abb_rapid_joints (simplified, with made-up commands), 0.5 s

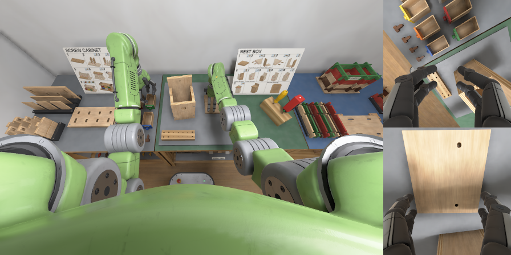R joints -7 34 24 30 145 108 -28, 638 -130 54, 0 -1 -100, -100 -2 0, 126, tips 18 -74 146, 18 74 146, -18 74 146, -18 -74 146. L joints 4 -6 90 34 108 162 -107, 522 230 258, 0 -1 -100, 87 -50 0, 39, tips 18 28 146, 18 -28 146, -18 -28 147, -18 28 147. Torso joints 803. Base. Head 0 65. Camera 96 0 787, 42 0 -91, 0 -100 0
T_ROB_R: MoveAbsJ [-7.0,33.9,24.2,30.4,145.2,107.7,-28.2], v10, fine, tool0;
T_ROB_R: g_MoveTo 126.1;
T_ROB_R: Set_thumb [18.1,-73.5,146.3];
T_ROB_R: Set_index [18.4,73.7,146.5];
T_ROB_R: Set_middle [-18.4,73.6,146.0];
T_ROB_R: Set_ring [-18.4,-73.8,146.5];
T_ROB_L: MoveAbsJ [4.4,-6.4,90.4,33.9,107.6,162.4,-106.8], v10, fine, tool0;
T_ROB_L: g_MoveTo 39.4;
T_ROB_L: Set_thumb [17.9,27.6,146.4];
T_ROB_L: Set_index [18.4,-27.9,146.4];
T_ROB_L: Set_middle [-18.4,-28.2,146.8];
T_ROB_L: Set_ring [-18.4,28.0,146.7];
Set_torso [802.8];
Set_base [0.0,0.0,0.0];
Set_head [0.0,65.1];

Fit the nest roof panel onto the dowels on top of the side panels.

T_ROB_R: MoveAbsJ [-6.9,34.7,23.1,30.1,146.1,106.8,-27.2], v10, fine, tool0;
T_ROB_R: Set_thumb [18.1,-79.0,144.3];
T_ROB_R: Set_index [18.4,78.7,144.5];
T_ROB_R: Set_middle [-18.4,79.1,144.5];
T_ROB_R: Set_ring [-18.4,-78.7,144.5];
T_ROB_L: g_MoveTo 39.7;
T_ROB_L: Set_thumb [17.9,27.7,146.3];
T_ROB_L: Set_index [18.4,-27.5,146.3];
T_ROB_L: Set_middle [-18.4,-28.3,146.7];
T_ROB_L: Set_ring [-18.4,28.1,146.6];
Set_base [0.2,0.1,0.0];
